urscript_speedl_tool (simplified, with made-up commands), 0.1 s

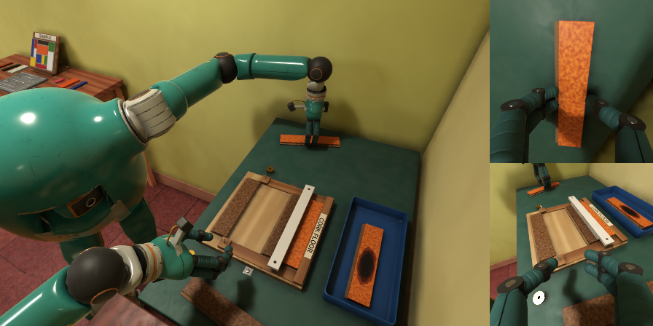R -83 503 299, 58 62 53, 68 0 -74, 38, tips 0 -29 145, 12 27 146, -12 27 146. L 196 581 751, -1 100 -5, 14 5 99, 39, tips 0 30 146, 12 -26 147, -12 -26 147. Base. Camera 585, -3 68 74, 100 5 0

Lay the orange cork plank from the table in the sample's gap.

right: speedl(in_tool([0.000, 0.000, 0.000, 0.00, 0.00, 0.00]), a=5)
right: rq_move(177)
right: set_thumb([0.000, 0.000, 0.000])
right: set_index([0.000, 0.000, 0.000])
right: set_middle([0.000, 0.000, 0.000])
left: speedl(in_tool([0.000, 0.000, 0.000, 0.00, 0.00, 0.00]), a=5)
left: rq_move(209)
left: set_thumb([0.000, -0.042, 0.001])
left: set_index([0.000, 0.032, 0.001])
left: set_middle([0.000, 0.030, 0.001])
set_base([0.000, 0.000, 0.00])
